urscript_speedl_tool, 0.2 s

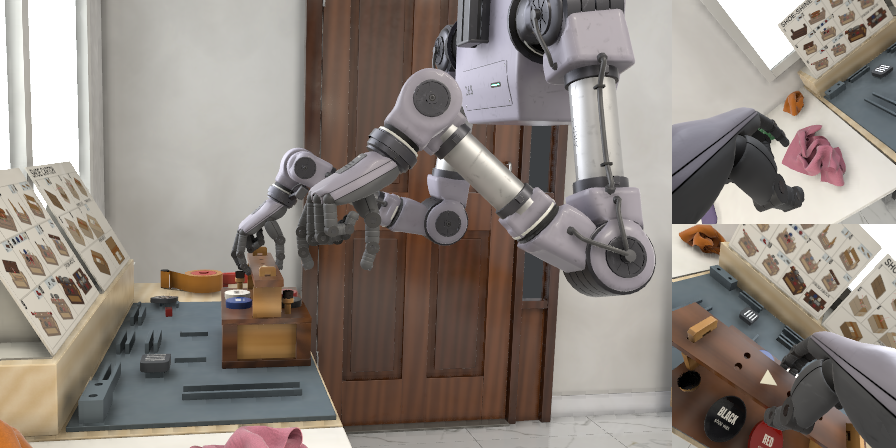R -148 257 1402, 14 99 3, -97 14 -18, 48, tips 16 13 124, 23 76 125, 5 76 125, -12 43 56, -28 40 51. L 5 144 841, 0 100 0, 99 0 16, 38, tips 15 -10 124, 24 -82 125, 5 -44 74, -11 -40 66, -27 -38 59. Base. Camera 438, 0 12 99, 100 -2 0

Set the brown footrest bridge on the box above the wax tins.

speedl(in_tool([0.000, 0.005, 0.022, 0.00, 0.00, 0.00]), a=5) # right
rq_move(165) # right
set_thumb([0.000, 0.000, 0.000]) # right
set_index([0.000, 0.000, 0.000]) # right
set_middle([0.000, 0.000, 0.000]) # right
set_ring([0.000, 0.000, 0.000]) # right
set_little([0.000, 0.000, 0.000]) # right
speedl(in_tool([0.000, 0.000, 0.000, 0.00, 0.00, 0.00]), a=5) # left
rq_move(154) # left
set_thumb([0.000, 0.000, 0.000]) # left
set_index([0.000, 0.000, 0.000]) # left
set_middle([0.000, 0.000, 0.000]) # left
set_ring([0.000, 0.000, 0.000]) # left
set_little([0.000, 0.000, 0.000]) # left
set_base([0.000, 0.000, 0.00])
